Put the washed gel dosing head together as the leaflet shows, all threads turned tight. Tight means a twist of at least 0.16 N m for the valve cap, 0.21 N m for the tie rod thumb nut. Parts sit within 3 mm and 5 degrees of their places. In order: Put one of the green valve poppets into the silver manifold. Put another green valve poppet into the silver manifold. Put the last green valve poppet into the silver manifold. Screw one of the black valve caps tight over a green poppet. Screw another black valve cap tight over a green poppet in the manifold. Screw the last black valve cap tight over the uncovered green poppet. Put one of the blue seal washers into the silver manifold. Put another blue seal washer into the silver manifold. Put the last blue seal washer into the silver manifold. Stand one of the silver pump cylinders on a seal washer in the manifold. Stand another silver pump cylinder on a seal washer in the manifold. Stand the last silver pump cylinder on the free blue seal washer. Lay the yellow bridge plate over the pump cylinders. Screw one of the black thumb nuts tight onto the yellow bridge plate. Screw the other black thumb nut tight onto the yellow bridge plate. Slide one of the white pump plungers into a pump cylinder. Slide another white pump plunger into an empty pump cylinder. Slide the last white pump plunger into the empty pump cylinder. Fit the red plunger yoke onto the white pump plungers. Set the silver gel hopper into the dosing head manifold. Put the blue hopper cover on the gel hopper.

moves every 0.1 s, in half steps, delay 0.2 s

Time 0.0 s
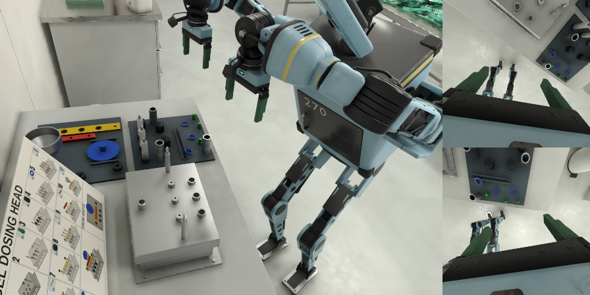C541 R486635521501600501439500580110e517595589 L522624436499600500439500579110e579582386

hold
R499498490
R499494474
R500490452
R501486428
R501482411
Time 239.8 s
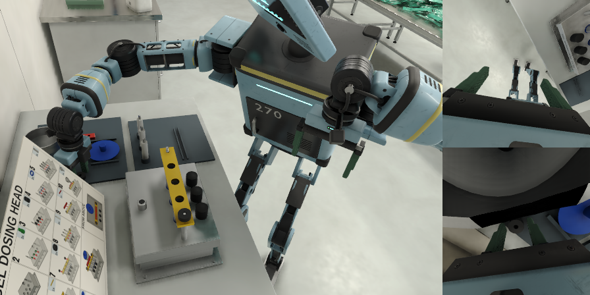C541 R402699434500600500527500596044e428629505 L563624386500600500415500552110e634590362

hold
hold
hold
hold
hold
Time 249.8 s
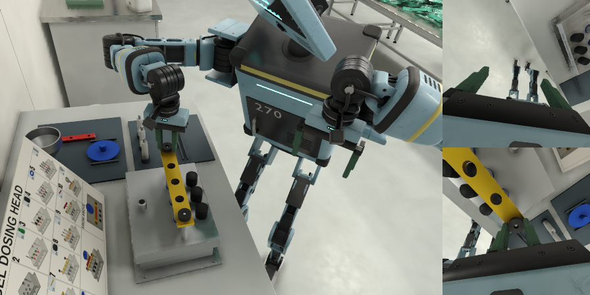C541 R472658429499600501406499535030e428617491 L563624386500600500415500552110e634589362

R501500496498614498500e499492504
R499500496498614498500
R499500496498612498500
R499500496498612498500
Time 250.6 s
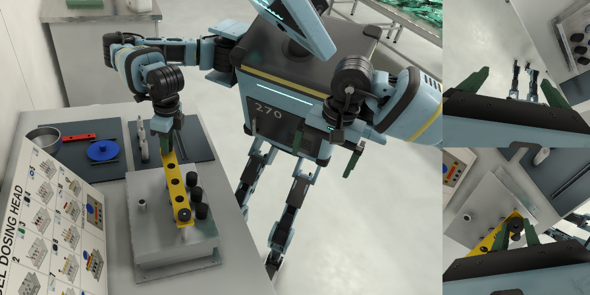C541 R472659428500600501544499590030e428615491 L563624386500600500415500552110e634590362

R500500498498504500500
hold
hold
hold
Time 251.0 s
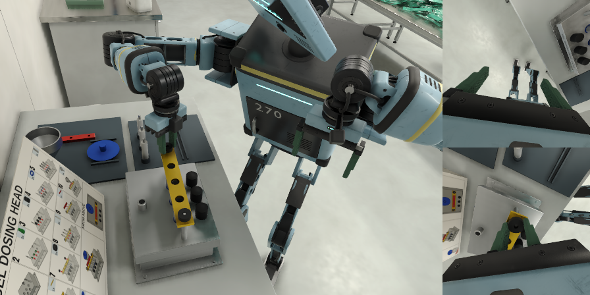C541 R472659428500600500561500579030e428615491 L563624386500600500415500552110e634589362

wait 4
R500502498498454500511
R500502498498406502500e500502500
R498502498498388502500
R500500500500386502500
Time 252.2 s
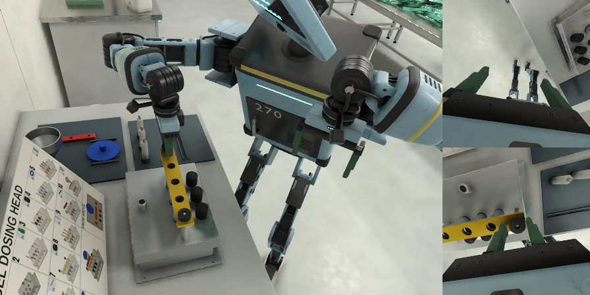C541 R472659428500600500442500582041e428616491 L563624386500600500415500552110e634589362

R500500500498388500500e500502502
R500500500498388500500
R500500500500386502500
R500500500500386502500
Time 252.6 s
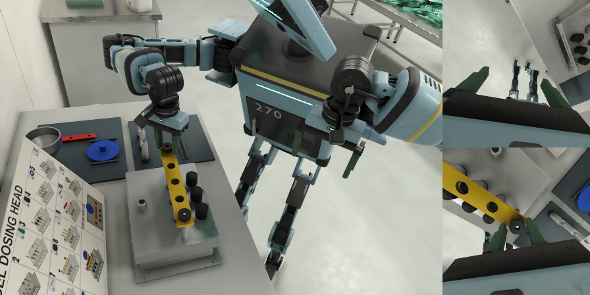C541 R472659428500600500401500512041e428617491 L563624386500600500415500552110e634590362

R500500500500388502500e500500500
R500500500500388502500
R500500500500388502500
R500500500500388500500
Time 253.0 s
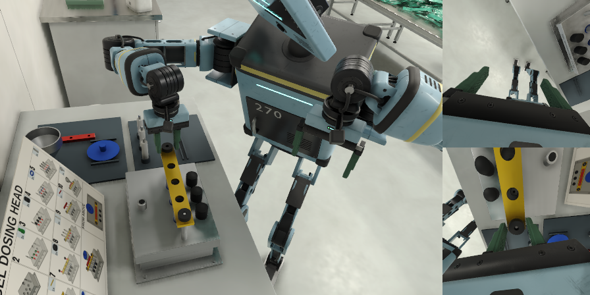C541 R472659428500600500425500434041e428618490 L563624386500600500415500552110e634589362

R498500500500388500500e500502500
R500500500498386500500
R500500500498386502500
R500500500500386502500e500500498
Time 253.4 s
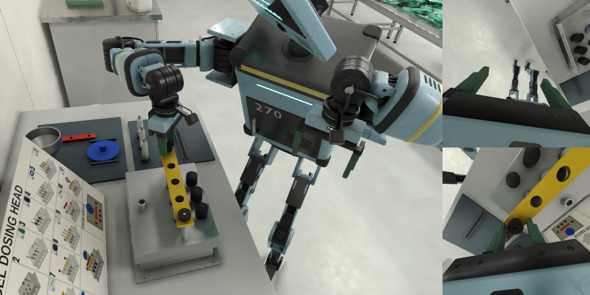C541 R472659428500600500499500400041e428619490 L563624386500600500415500552110e634590362

R500500500500388502500
R500500500500388500500
R500502502500388500500
R500500500498388502500e500502502
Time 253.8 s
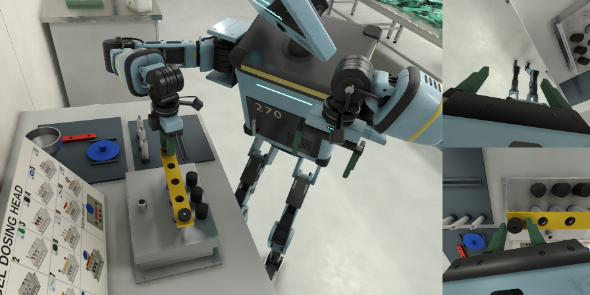C541 R472659428500600500566500425041e428620490 L563624386500600500415500552110e634589362

R500500500498388502500
R500500500500404500480
R500500500500480500500
R500500500500564500500e500494500
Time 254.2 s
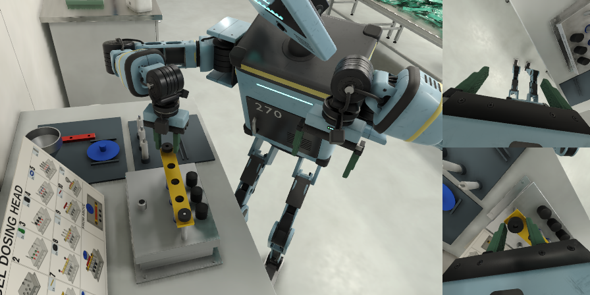C541 R472659428500600500600500494037e428621490 L563624386500600500415500552110e634589362

R502500500500604500500
R502500500500614498500
R502500500500614498500
R504500499500614498500e500492500
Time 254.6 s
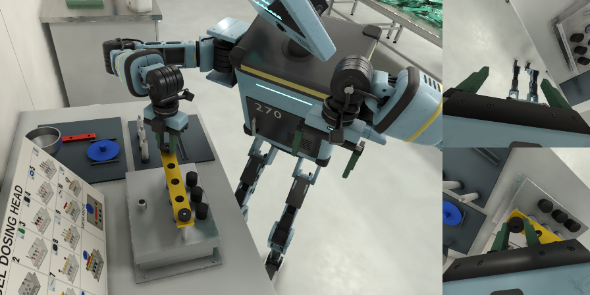C541 R471659428499600500571500430030e428620490 L563624386500600500415500552110e634589362

R504500499500614498500
R504500499500614498500
R504500497501612496500
R504500497501612496500e500492500
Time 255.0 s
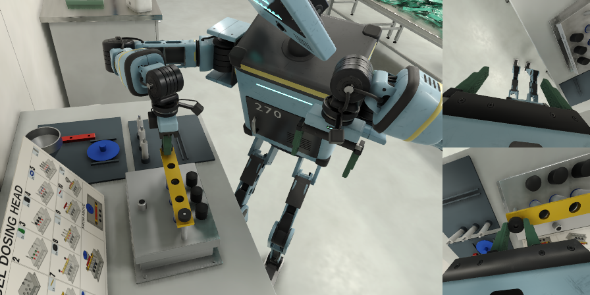C541 R471659428499600500506500400031e428619490 L563624386500600500415500552110e634589362

R504500497500614498500
R505500495500614498500
R505500495499614496500
R505500495499614496500
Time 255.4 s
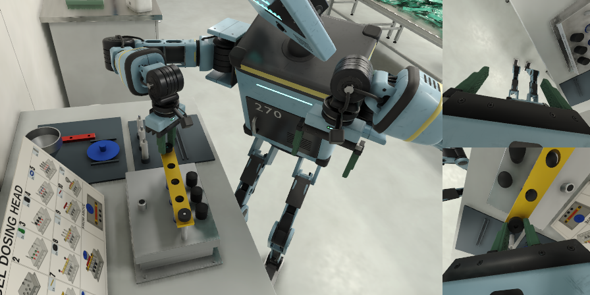C541 R471659429499600500423499436030e428618491 L563624386500600500415500552110e634590362

R503500492499614496500e500492502
R503500492499614496500e500492502
R503500492498616498500e500494500
R501500492498614498500e500496500
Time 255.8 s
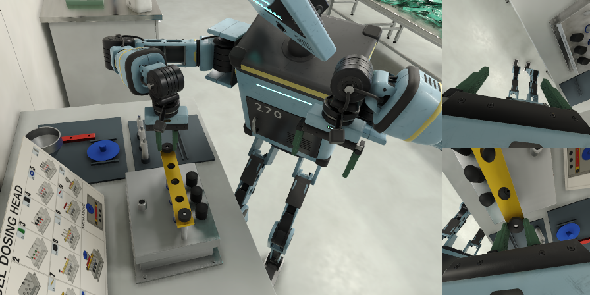C541 R472659429499600501401499514030e428617491 L563624386500600500415500552110e634589362

R501500492498614498500e500496500
R499500492498614498500e500498500
R499500492498614498500e497496506
R499500494498616498500e499494504
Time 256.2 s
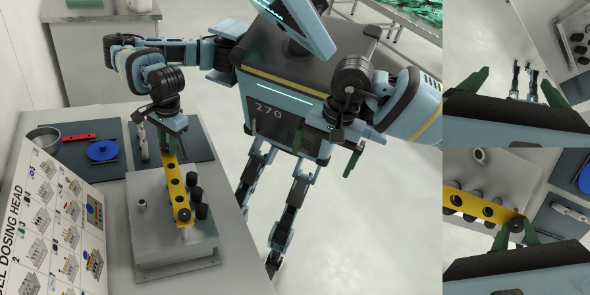C541 R472659429499600501436498576030e428616490 L563624386500600500415500552110e634589362

R499500494498614498500
R499500494498614500500
R499500496498614500500
R499500496498600500511
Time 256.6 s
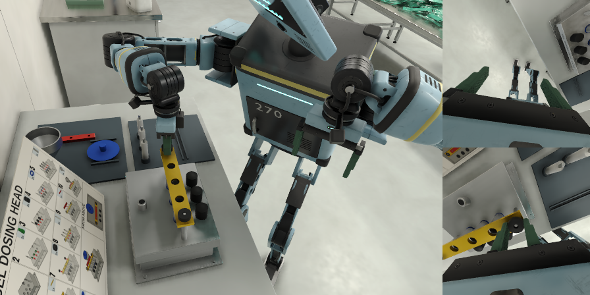C541 R472659428500600501514499599030e428616490 L563624386500600500415500552110e634589362

R499500496498522500500e500494502
R498500498498438500500
R500498500498396500500
R500500500498388502500
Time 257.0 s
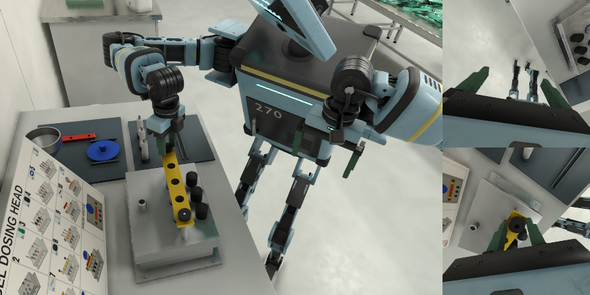C541 R472659428500600500522500598041e428615491 L563624386500600500415500552110e634590362

R500500500498386502500e500500502
R500500500500386502500
R500500500500388502500
R500502500500388500500
